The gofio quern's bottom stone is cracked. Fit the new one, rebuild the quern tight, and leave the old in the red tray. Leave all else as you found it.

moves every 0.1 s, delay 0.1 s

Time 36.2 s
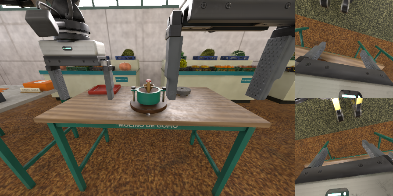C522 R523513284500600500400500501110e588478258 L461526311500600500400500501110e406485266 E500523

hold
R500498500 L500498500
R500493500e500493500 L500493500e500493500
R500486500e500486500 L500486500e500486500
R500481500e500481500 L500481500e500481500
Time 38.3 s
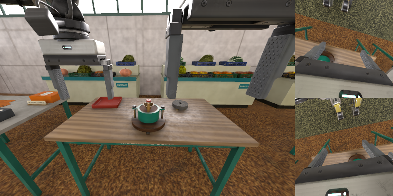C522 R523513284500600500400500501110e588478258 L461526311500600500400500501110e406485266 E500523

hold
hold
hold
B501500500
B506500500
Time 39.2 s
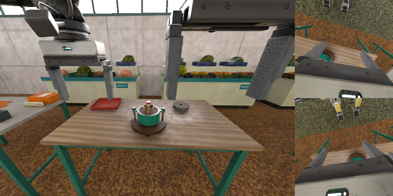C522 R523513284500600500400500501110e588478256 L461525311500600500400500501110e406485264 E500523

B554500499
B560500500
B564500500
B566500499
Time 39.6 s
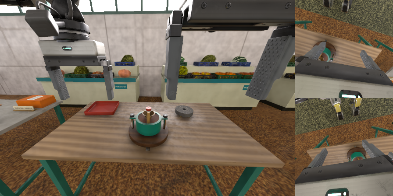C522 R523513284500600500400500501110e588478254 L461525311500600500400500501110e406485263 E500523

B566500499
B564500500
B561500500
B556500500
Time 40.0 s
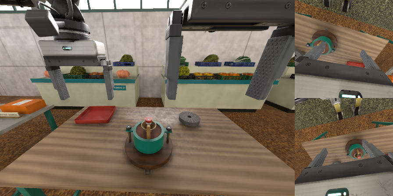C522 R523513284500600500400500501110e588478254 L461526311500600500400500501110e406485263 E500523

B549500499
B540500499
B531500500
B521500500
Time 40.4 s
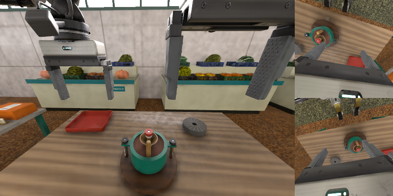C523 R523513284500600500400500501110e588478256 L461526311500600500400500501110e406485264 E500523

B510500500
hold
hold
hold
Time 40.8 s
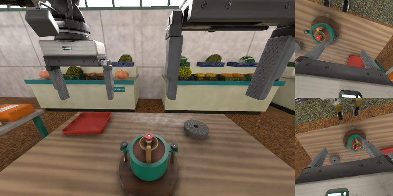C523 R523513284500600500400500501110e588478258 L461526311500600500400500501110e406485266 E500523

hold
hold
hold
hold
E512500
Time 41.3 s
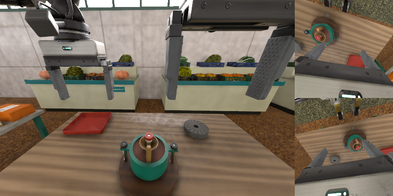C522 R523513284500600500400500501110e588478258 L461525311500600500400500501110e406485266 E500523

E517520
E514551
E507573
E503570
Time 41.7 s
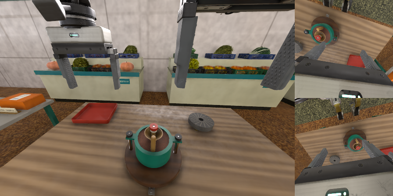C529 R526511283500600500400500506110e589475254 L465523314500600500400500506110e409482272 E503530

hold
hold
hold
hold
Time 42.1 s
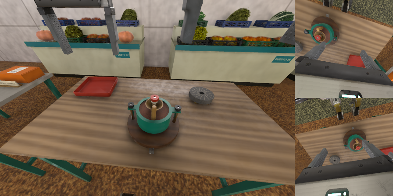C540 R527507284500600500400500507110e589471255 L466519316500600500400500507110e409478274 E503541

hold
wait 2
R505505505500501500460 L506505502500504500460
R511512510500501500460 L514511504500508500460
R520520518500502500460 L523517507500513500460
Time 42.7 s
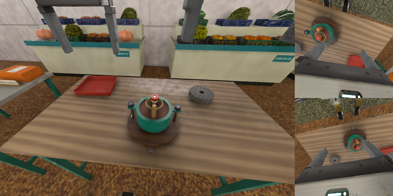C541 R527507285500600500400500507102e590471255 L467520316500600500400500509102e410478275 E503541

R526526524500503500489 L528522509500516500475
R530530528500504500500e521518505 L530524510500518500500e521504519
R532533529500504500500e520519504 L531524510500519500500
R533533529500504500500e520520505 L531524509500519500500
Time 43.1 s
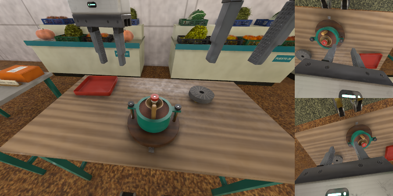C541 R536516293500600500401500511060e598478258 L476527319500600500404500528046e417480282 E503541

R533533530500504500500e518521506 L531524509500518499500
R533533530500504500500e516520506 L530524509500518499500
R532533530501504500500 L530524510500518500500
R532533530501504500500 L531524510500518500500
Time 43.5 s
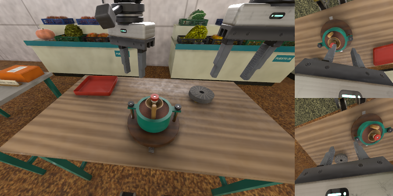C541 R552532307500600499402500518060e606487260 L492539323500600500417500557046e427483291 E503541

R532532529500504500500 L530525509500518500500
R528531525500504499500 L527525508501516499500
R521529519 L522525507501513499500
R511523511501501500500e503507502 L513522504500508500500
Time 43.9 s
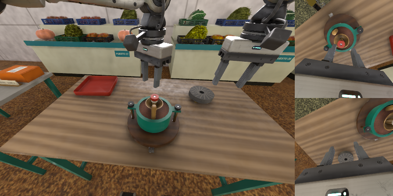C541 R565545318499600499403500523060e610496263 L503549327500600499433500574046e439490298 E503541

R503517504 L505517502500503500500
R500509500 L500509500
L499504500
hold
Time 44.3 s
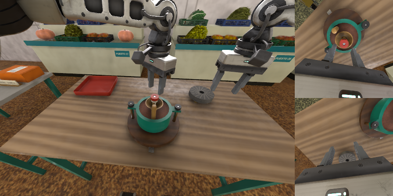C541 R569555322500600500403500524060e612498264 L508557328500600500441500581046e442494301 E503541

R499500500
hold
hold
hold
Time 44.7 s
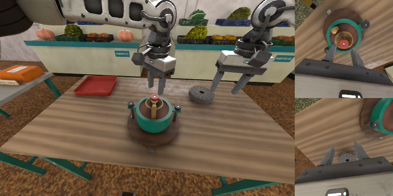C541 R569555322500600500403500524060e612498264 L508558328500600500441500581046e442494301 E503541

L499505499e500498499
L499511498
L500517498
L500520499
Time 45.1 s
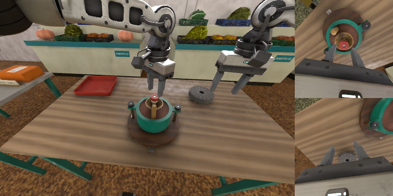C541 R569555322500600500403500524060e612498264 L508561328500600500441500581046e442494301 E503541

L500518500
L500513500
L500507500
hold
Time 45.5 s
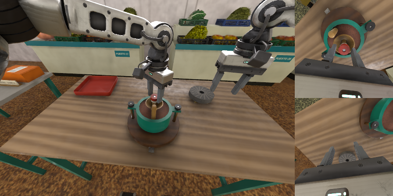C541 R569555322500600500403500524060e612498264 L508568328500600500441500581046e442497302 E503541

hold
L500500500500500500460
L500500500500500500460
L500500499500500500466
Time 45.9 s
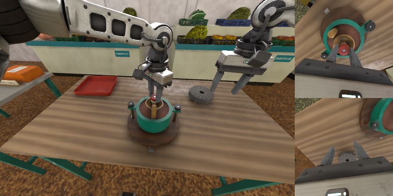C541 R569555322500600500403500524060e612498264 L508568328500600500441500581034e442498303 E503541

hold
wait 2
L500500500500478500500
L500500500500455500500e506489494
L500500500500445500500
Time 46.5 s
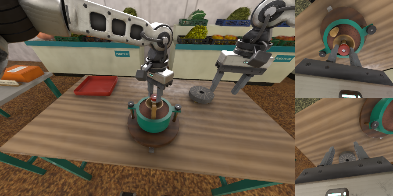C541 R569555322500600500403500524060e612498264 L508568328500600500432500573034e442497302 E503541

L500500500500445500500e508486492
L500500500500446500500
L500500500500446500500
L500500500500446500500e510487490
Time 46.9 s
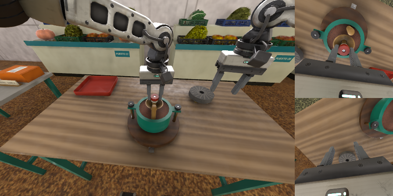C541 R569555322500600500403500524060e612498264 L508568328500600500400500490034e445491299 E503541

L500500500500446500500
L500500500500446500500
L500500500500446500500e506493495
L500500500500446500500e503497498
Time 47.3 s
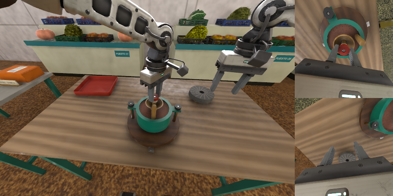C541 R569555322500600500403500524060e612498264 L508568328500600500438500421034e449486295 E503541

L500500499500446500500e501498498
L500500499500446500500e501499499
L500500499500445500500e499501500
L500500499500445500500e499501501
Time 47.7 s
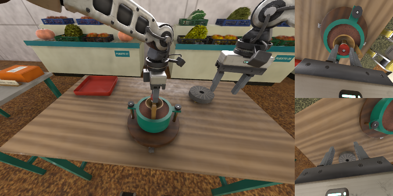C541 R569555322500600500403500524060e612498264 L508568328500600500505500400034e450485294 E503541

L500500499500446500500e500500500
L500500499500446500500e500499500
L500500499499446500500e499500500
L500500499500446500500e501499499
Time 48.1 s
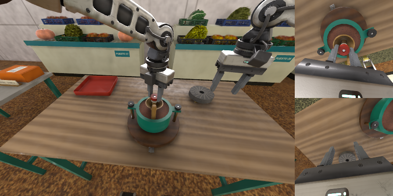C541 R569555322500600500403500524060e612498264 L508568328500600500582500443034e450485294 E503541

L500500499500446500500e501498498
L500500499500446500500e500500500
L500500499500446500500e499501501
L500500499500446500500e500500500
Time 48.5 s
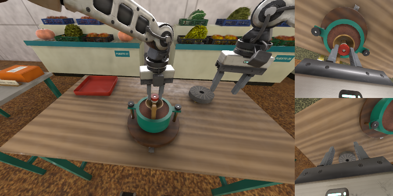C541 R569555322500600500403500524060e612498264 L508568328500600500598500520034e450485294 E503541

L500500499499446500500e501499499
L500500499500446500500e499500500
L500500499500446500500e499501501
L501500499500445500500e501499499
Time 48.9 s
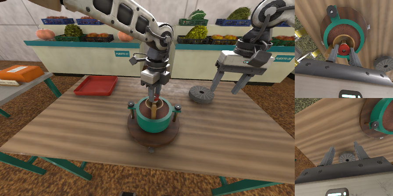C541 R569555322500600500403500524060e612498264 L507567328500600500553500585034e450485294 E503541

L501500499500448500500
L501500499500464499500
L501500499500481500512
L501500499500492500500
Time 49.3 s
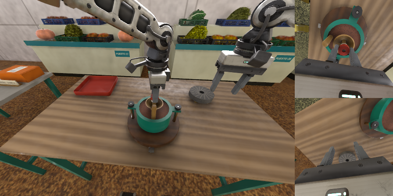C541 R569555322500600500403500524060e612498264 L507567328500600500493500600035e452483292 E503541

hold
hold
L499500501500504499500
L500500500500524500500
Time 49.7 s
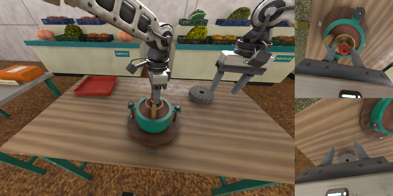C541 R569555322500600500403500524060e612498264 L508567328500600500489500599046e453483292 E503541

L500500500500544500500
L500500500500553500500
L500500501500555500500
L500500500500555500500
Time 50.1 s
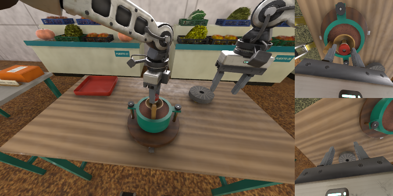C541 R569555322500600500403500524060e612498264 L508567328500600500551500586046e449486295 E503541

L500500500500555500500
L500500500500555500500
L500500500500555500500e493510506
L500500500500555500500
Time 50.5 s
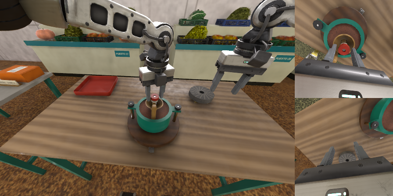C541 R569555322500600500403500524060e612498264 L508567328500600500595500531046e444492300 E503541

L500500500500555500500
L500500500500555499500
L500500500500555499500
L500500500500555500500
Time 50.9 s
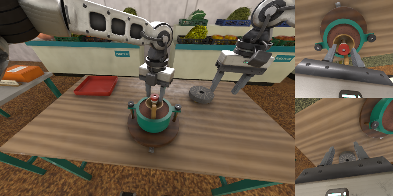C541 R569555322500600500403500524060e612498264 L508567328500600500582500442046e442497303 E503541

L500500500500555500500e498509504
L500501500500554500500
L500501500500554500500
L500500500500555500500
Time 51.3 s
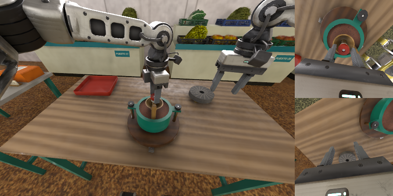C541 R569555322500600500403500524060e612498264 L508567328500600500514500401046e440502305 E503541

L500500500500555500500
L500500500500555500500e498508503
L500500500500555500500
L500500500500555500500
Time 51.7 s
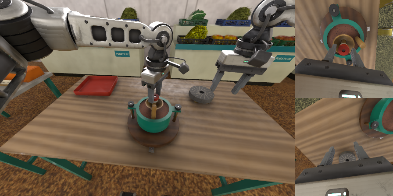C541 R569555322500600500403500524060e612498264 L508567328500600500436500423046e439507306 E503541

L500501500500555500500
L500500500500555500500e499506502
L500500500500555500500
L500500500500555500500
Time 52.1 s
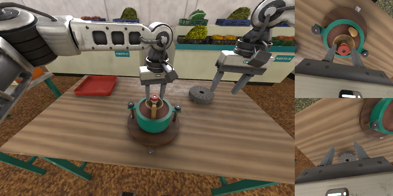C541 R569555322500600500403500524060e612498264 L508568328500600500400500494046e438511308 E503541

L500500500500555500500
L500500500500555500500
L500500500500552500500e500504501
L500500500500537500500
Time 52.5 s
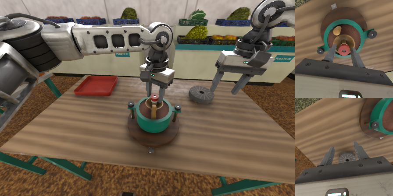C541 R569555322500600500403500524060e612498264 L508568328500600500428500569046e438514309 E503541

L500500500500520500500
L500500500500508500500
hold
hold
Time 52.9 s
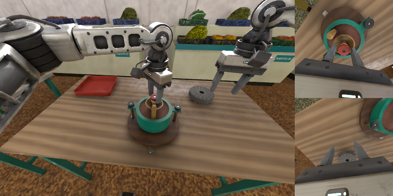C541 R569555322500600500403500524060e612498264 L508568328500600500449500586046e438515309 E503541

L500500500500499500460
L500500500500500500460
L500500500500500500468
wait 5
L500500500500477500500
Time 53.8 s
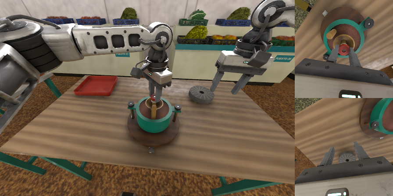C541 R569555322500600500403500524060e612498264 L508568328500600500449500586031e438515309 E503541

L500500500500455500500
L500500500500447500500
L500500500500446500500e501492498
L500500500500446500500
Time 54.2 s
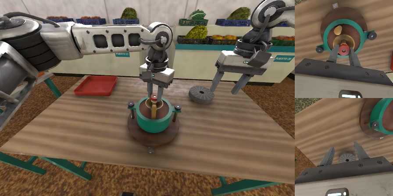C541 R569555322500600500403500524060e612498264 L508568328500600500413500549031e438514309 E503541

L500500500500446500500
L500500500500446500500
L500500500500446500500e501490497
L500500500500446500500
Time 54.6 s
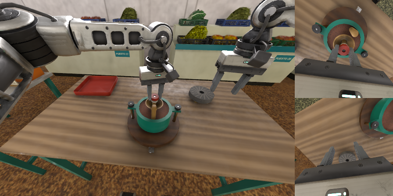C541 R569555322500600500403500524060e612498264 L508567328500600500404500470031e438510308 E503541

L500500500500445500500
L500500500500445500500
L500500500500446500500e502489496
L500500499500446500500
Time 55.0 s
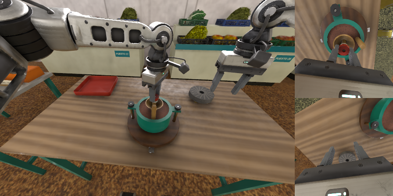C541 R569555322500600500403500524060e612498264 L508567328500600500456500410031e439507306 E503541

L500500499500446500500
L500500499499446500500
L500500499499446500500e504489495
L500500499500446500500
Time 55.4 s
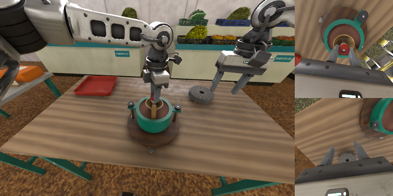C541 R569555322500600500403500524060e612498264 L508567328500600500535500406031e440502305 E503541

L500500499500446500500
L500500499499446500500
L500500499500446500500
L500500499500446500500e506486492
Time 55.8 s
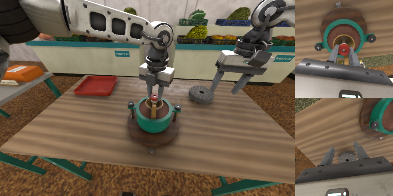C541 R569555322500600500403500524060e612498264 L508567328500600500592500461031e442497302 E503541

L500500499500446500500
L500500499500446500500
L500500499500446500500
L500500499500446500500
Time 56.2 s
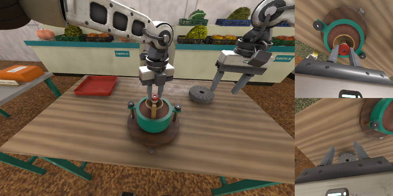C541 R569555322500600500403500524060e612498264 L508567328500600500592500540031e445491299 E503541

L500500499500446500500
L501500499500446500500e512486489
L501500499500449500500
L501500499500464500500
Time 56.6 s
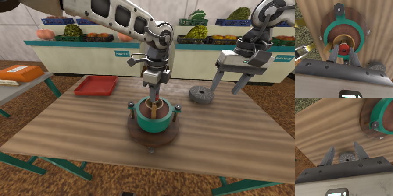C541 R569555322500600500403500524060e612498264 L508567328500600500535500594031e449486295 E503541

L501500499500481500514
L501500499500492500500
L500500500
hold
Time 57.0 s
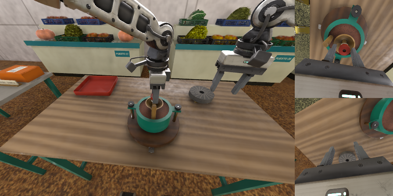C541 R569555322500600500403500524060e612498264 L508567328500600500499500600045e451484293 E503541

L500500501500505500500
L500500500500524500500
L500500500500543500500
L499500500500553500500
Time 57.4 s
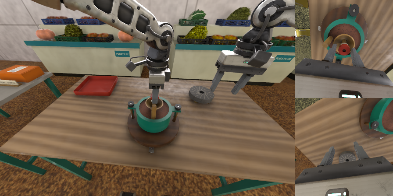C541 R569555322500600500403500524060e612498264 L508567328500600500514500599045e450485294 E503541

L500500501500555499500
L500500500500555500500
L500500500500555500500
L500500500500555500500e493511507
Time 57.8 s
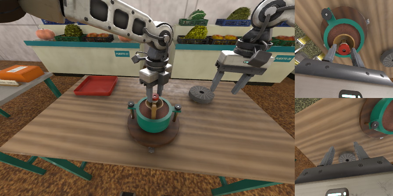C541 R569555322500600500403500524060e612498264 L508567328500600500575500567045e445490298 E503541

L500500500500555500500
L500500500500555500500
L500500500500555500500
L500500500500555499500
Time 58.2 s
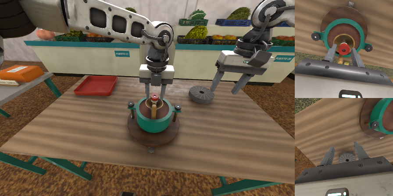C541 R569555322500600500403500524060e612498264 L508567328500600500598500480045e442496302 E503541

L500500500500555500500e496510505
L500501500500555500500
L500500500500555500500
L500500500500555500500
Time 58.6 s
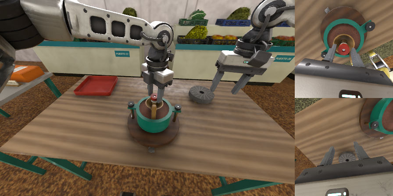C541 R569555322500600500403500524060e612498264 L508567328500600500552500414045e440501304 E503541

L500500500500555500500e497508503
L500500500500555500500
L500500500500555500500
L500501500500555500500
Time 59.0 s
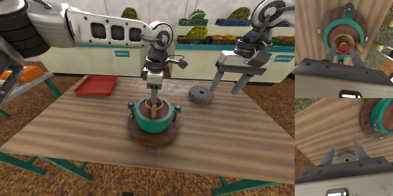C541 R569555322500600500403500524060e612498264 L508567328500600500472500404045e439505306 E503541

L500500500500555500500
L500500500500555500500e499507502
L500500500500555500500
L500500500499555500500
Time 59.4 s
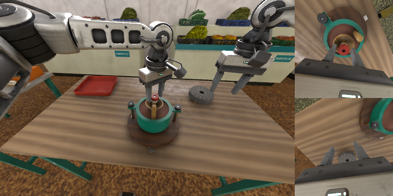C541 R569555322500600500403500524060e612498264 L508567328500600500416500446045e438509307 E503541

L500500500500555500500
L500500500500555500500
L500500500500555500500e500504501
L500500500500555500500
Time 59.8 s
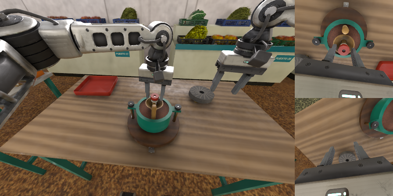C541 R569555322500600500403500524060e612498264 L508567328500600500406500535045e438513308 E503541

L500500500500552500500
L500500500500536500500
L500500500500519500500
L500501499500508500500
